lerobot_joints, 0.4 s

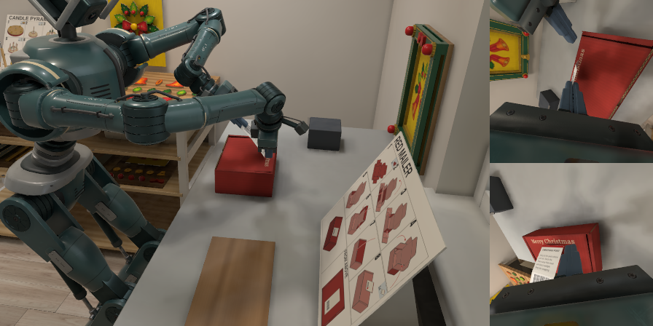R joints 94 18 -95 67 -65 68 -138, 559 4 907, -2 46 -89, 5 -88 -46, 0. L joints 111 29 -108 126 53 -83 17, 472 82 953, 73 4 -68, -68 -4 -73, 0. Torso joints 310. Base. Camera 667 -1046 1408, -14 88 -45, 99 17 2
{"right_j1.pos": 93.6, "right_j2.pos": 17.8, "right_j3.pos": -95.0, "right_j4.pos": 66.9, "right_j5.pos": -65.2, "right_j6.pos": 68.2, "right_j7.pos": -138.4, "right_grip.pos": 0, "left_j1.pos": 110.7, "left_j2.pos": 29.0, "left_j3.pos": -108.4, "left_j4.pos": 126.2, "left_j5.pos": 53.0, "left_j6.pos": -82.9, "left_j7.pos": 16.7, "left_grip.pos": 0, "t1.pos": 309.8, "forward.pos": 0.0, "left.pos": 0.0, "turn_left.pos": 0.0}

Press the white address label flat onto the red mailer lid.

{"right_j1.pos": 93.4, "right_j2.pos": 16.5, "right_j3.pos": -95.2, "right_j4.pos": 67.1, "right_j5.pos": -65.6, "right_j6.pos": 67.4, "right_j7.pos": -137.1, "right_grip.pos": 0, "left_j1.pos": 107.5, "left_j2.pos": 28.1, "left_j3.pos": -110.6, "left_j4.pos": 128.0, "left_j5.pos": 48.5, "left_j6.pos": -83.9, "left_j7.pos": 20.5, "left_grip.pos": 0, "t1.pos": 309.8, "forward.pos": 0.0, "left.pos": -0.1, "turn_left.pos": 0.0}
